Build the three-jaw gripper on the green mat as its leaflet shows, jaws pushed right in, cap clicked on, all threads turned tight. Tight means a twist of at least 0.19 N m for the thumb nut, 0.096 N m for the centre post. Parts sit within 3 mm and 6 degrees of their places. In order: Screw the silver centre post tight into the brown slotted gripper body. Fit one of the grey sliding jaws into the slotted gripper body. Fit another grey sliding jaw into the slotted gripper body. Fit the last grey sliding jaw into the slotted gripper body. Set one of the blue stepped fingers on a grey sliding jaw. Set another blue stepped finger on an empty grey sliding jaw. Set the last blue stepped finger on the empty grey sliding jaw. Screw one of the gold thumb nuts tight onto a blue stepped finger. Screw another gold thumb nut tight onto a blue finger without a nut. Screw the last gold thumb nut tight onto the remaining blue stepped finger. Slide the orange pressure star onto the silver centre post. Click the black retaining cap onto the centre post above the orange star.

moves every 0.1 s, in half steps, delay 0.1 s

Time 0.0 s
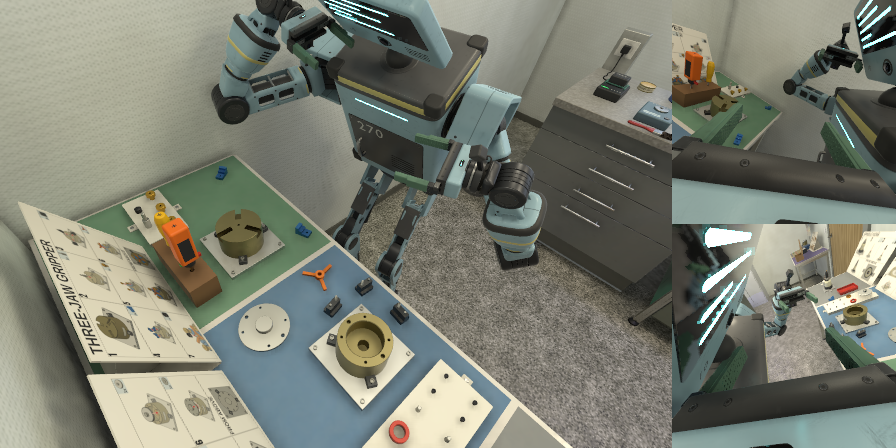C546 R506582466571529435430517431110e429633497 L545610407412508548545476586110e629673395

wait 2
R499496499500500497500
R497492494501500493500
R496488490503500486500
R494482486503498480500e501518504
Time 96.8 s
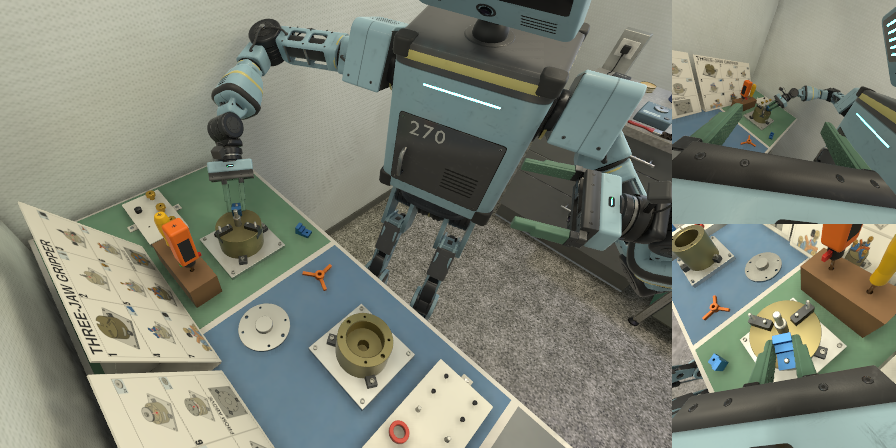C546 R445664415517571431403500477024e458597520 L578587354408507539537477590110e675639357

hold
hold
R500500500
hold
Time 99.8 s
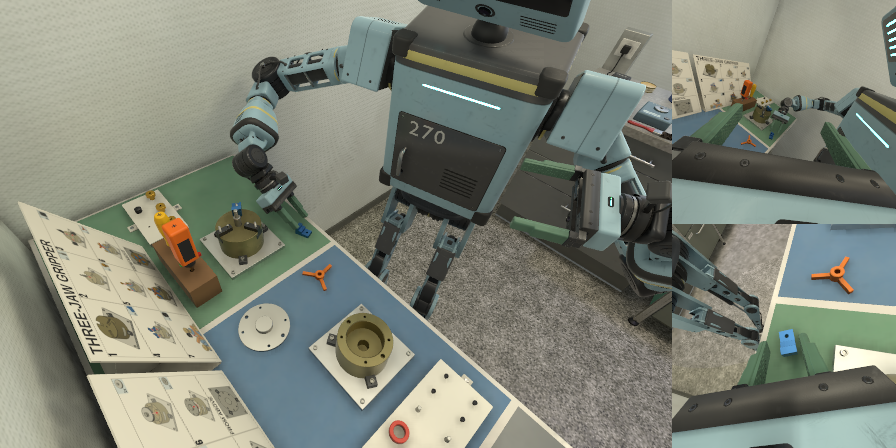C546 R487680423563572470457500410042e460620512 L577587354408507539537477590110e675639357

R508536491
R511538491
R511526494
R506514498
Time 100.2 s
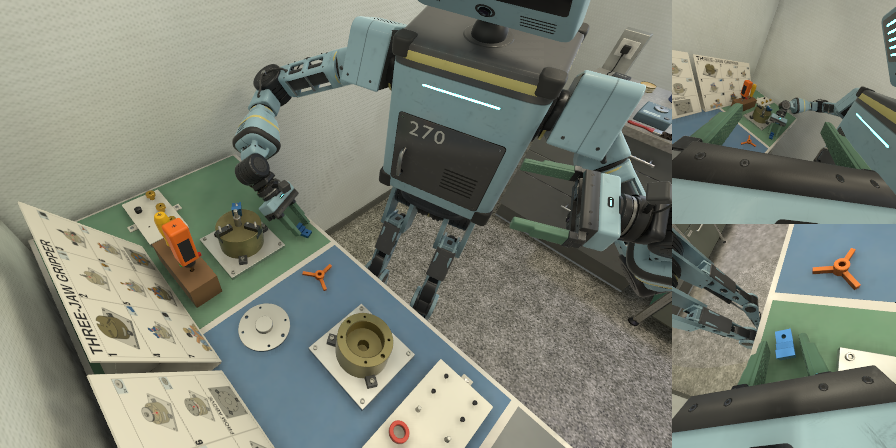C546 R488687421563572471458500409042e461625510 L577587354408507539537476590110e675639357

R503506500
hold
R500500500500500500460
R500500500500500500460
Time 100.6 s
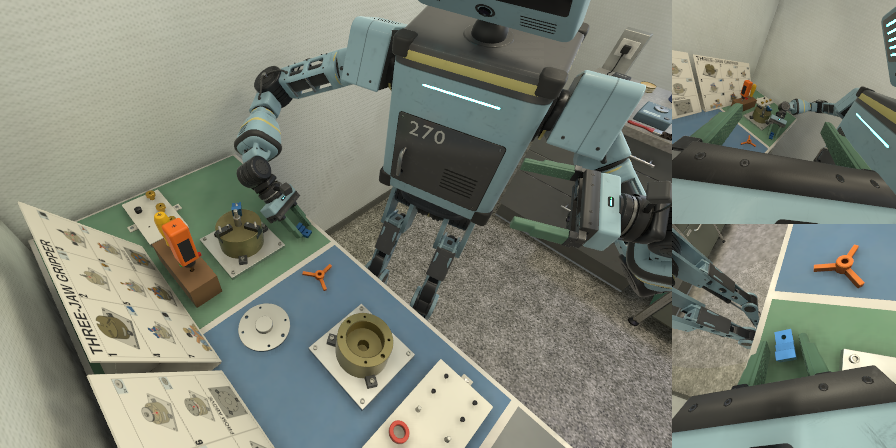C546 R489688421563572471458500409041e461626510 L577587354408507539537477590110e675639357

R500500500500500500460
hold
hold
hold
R496484501
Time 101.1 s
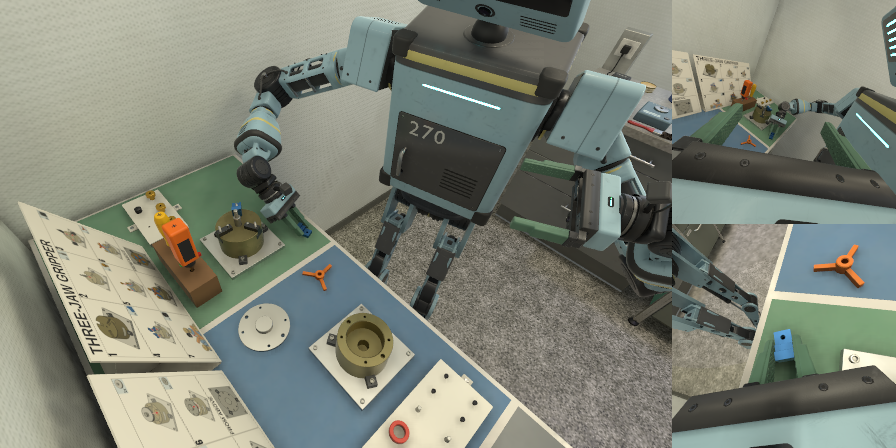C546 R489688421563572471458500409024e461626510 L577587354408507539537477590110e675639357

R490466503498498501500
R483444504494494505500
R478430502488488507500
R476422499478478518500
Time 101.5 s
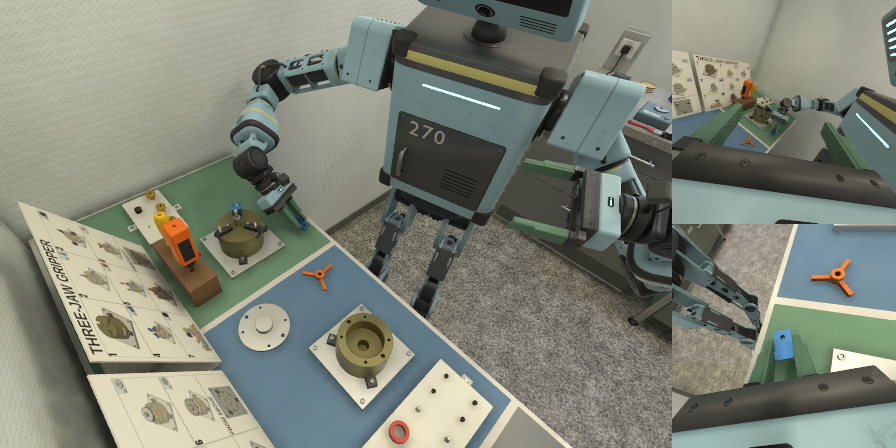C546 R486679422562573471461496408024e460621511 L577587354408507539537477590110e675639357

R475420492467466530500
R474428488458456540500
R473440486455448545500
R472454485456444547500
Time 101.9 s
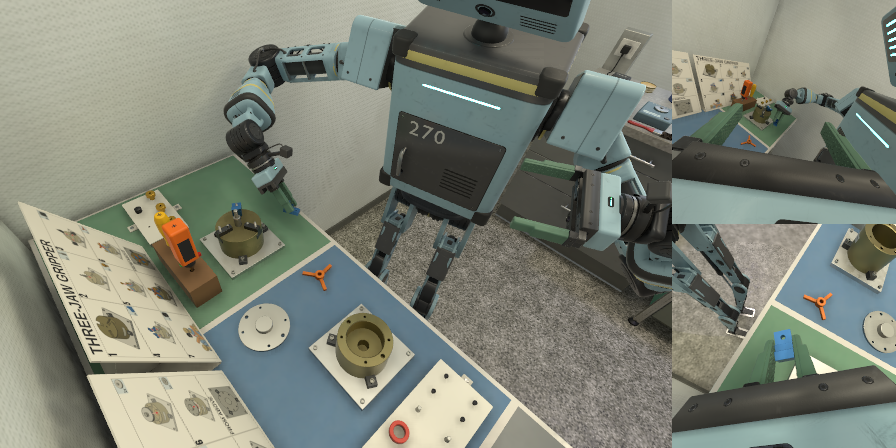C546 R481663420552578467491466406024e458611514 L577587354408507539537477590110e675639357

R470462486458442550500
R470470486461440550500
R470474486465440552500
R470478486467438554500
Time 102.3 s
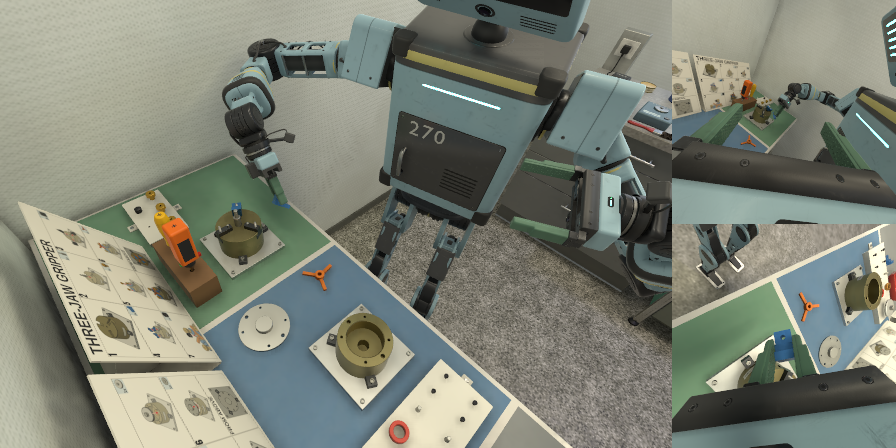C546 R474656417538584462546447429024e457607515 L577587354408507539537477590110e675639357

R470482486471438555500
R470484486473438556500
R472484485476436556500
R470486486480436558500
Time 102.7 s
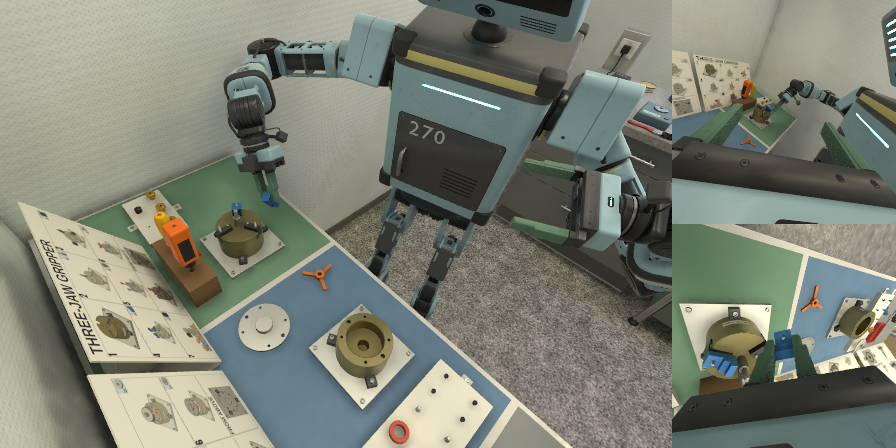C546 R468652414522587457589464472024e456606515 L577587354408507539537477590110e675639357

R471488487486436558500
R470490486489434559500
R470492486492436559500
R470494486494436559500
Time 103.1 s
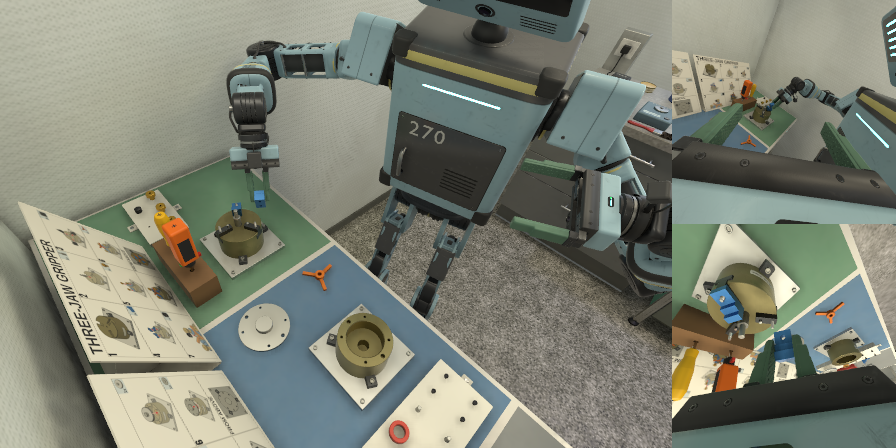C546 R462650411506589454598504522024e456607513 L577587354408507539537477590110e675639357

R471494487499436561500
R471496487501436561500
R471496487504436561500
R471498487510436562500
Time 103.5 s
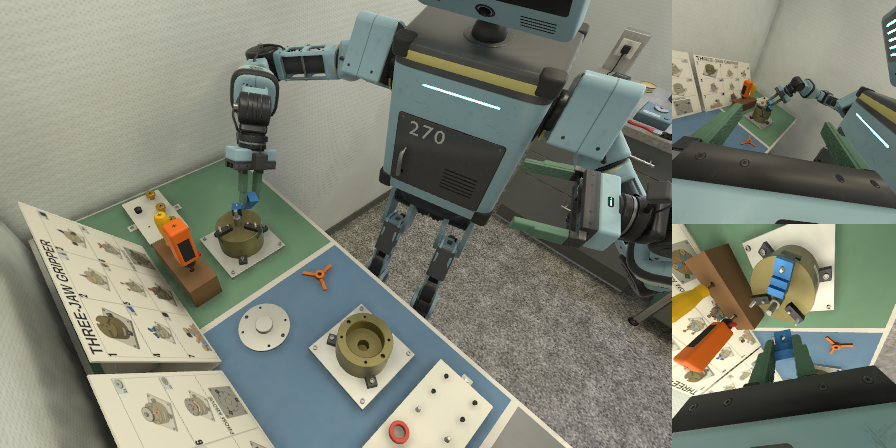C546 R455649408489587452566542562024e455609511 L577587354408507539537477590110e675639357

R471500487513438562500
R471502487517438561500
R470504489520438562500
R469508487523440562500
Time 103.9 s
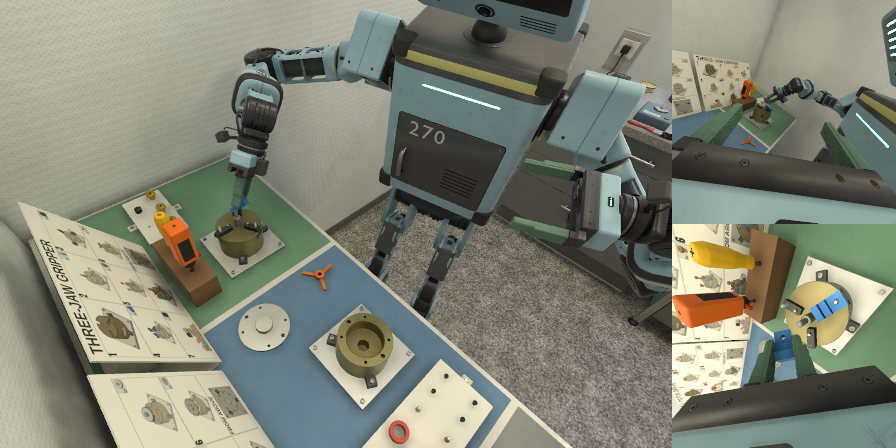C546 R449649405473583452507552585024e455610508 L577587354408507539537477590110e675639357

R471512487524442561500
R474516488527446558500
R475520489527450555500
R480524491525460546500
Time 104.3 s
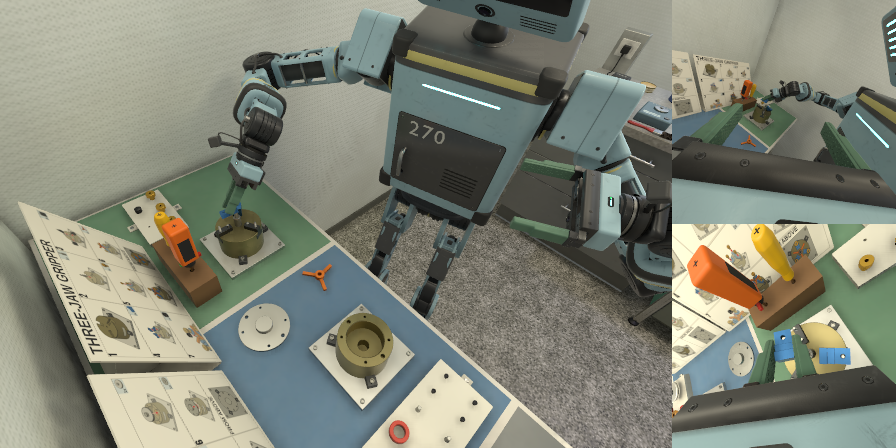C546 R443652402458577452452526584024e454612505 L577587354408507539537477590110e675639357

R485526494521468535500
R489524496514480523500
R493518498509488514500
R499510498
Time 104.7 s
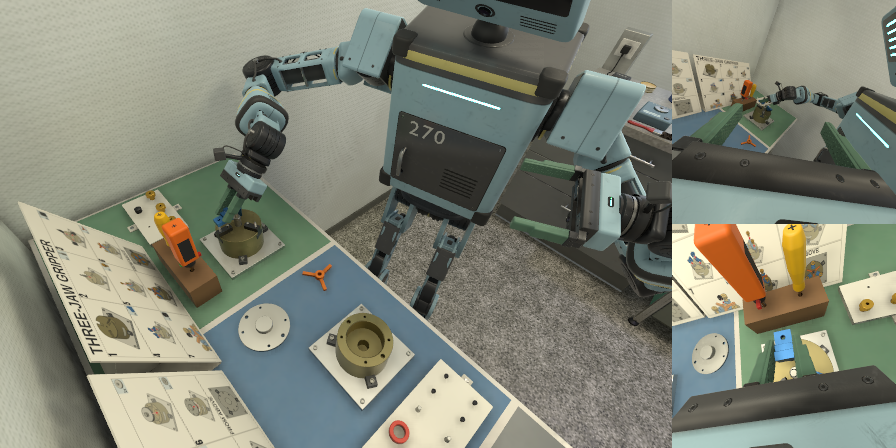C546 R439657401450573453433502574024e455615503 L577587354408507539537477590110e675639357

hold
hold
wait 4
R498502501
R497506503
